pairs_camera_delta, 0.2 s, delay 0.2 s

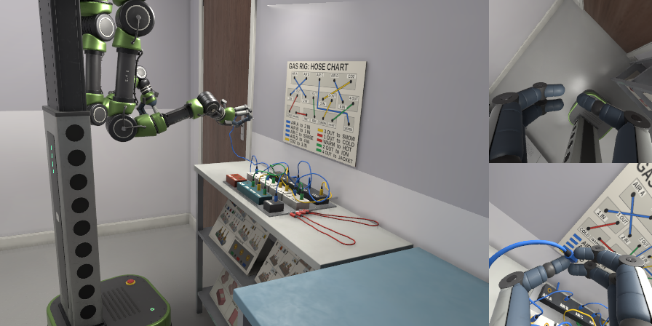R 25 -198 1664, 88 0 47, 39 -54 -75, 0, tips 0 -10 129, 12 13 131, -12 3 128. L -511 -237 2018, -14 83 54, 88 36 -31, 16, tips 0 17 130, 12 -16 131, -12 -16 130. Base. Camera 1334, 3 -97 -24

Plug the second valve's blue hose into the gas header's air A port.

R: position x=+33 y=+15 z=-8 rotation rx=+15.0 ry=+9.7 rz=+21.7 grip=-1 thumb thumb_x=+0 thumb_y=+3 thumb_z=-2 index index_x=+0 index_y=-8 index_z=-5 middle middle_x=+0 middle_y=+0 middle_z=+0 | L: position x=+0 y=+0 z=+0 grip=+1 thumb thumb_x=+0 thumb_y=+0 thumb_z=+0 index index_x=+0 index_y=+1 index_z=+0 middle middle_x=+0 middle_y=+1 middle_z=+0 | base forward=+0 left=+0 turn_left=+0.0
